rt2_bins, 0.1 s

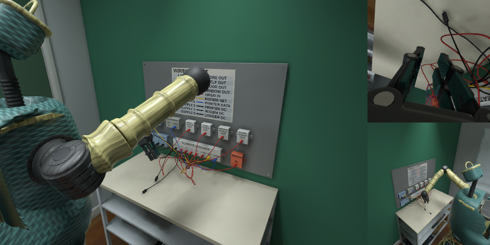R 607 -23 196, 14 -45 -88, 96 29 0, 27. Camera -180 -747 766, 79 52 -34, 54 -84 -2

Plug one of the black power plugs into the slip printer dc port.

0 124 133 117 119 123 157 193
